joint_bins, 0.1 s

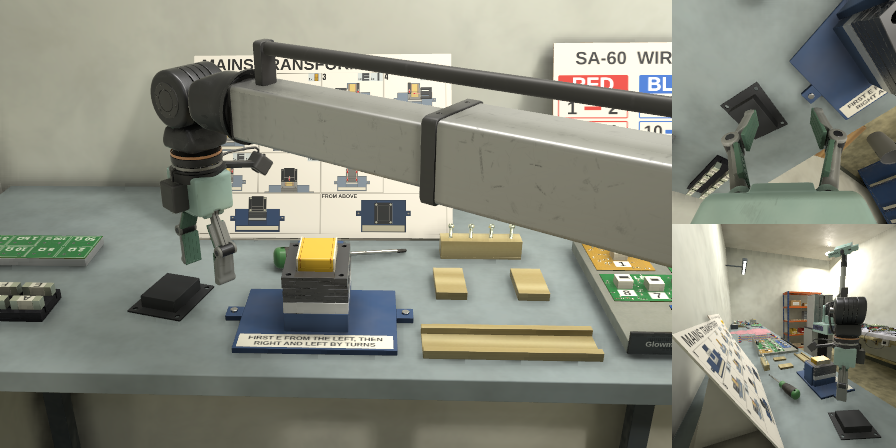R joints 37 90 234 234 0 -90 98, 791 -557 63, 0 0 -100, -71 70 0, 68. Torso joints 608. Base. Camera 566 285 505, 6 -91 -41, -100 -6 -2

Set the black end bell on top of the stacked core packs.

127 127 133 133 128 129 107 179 128 128 128 128
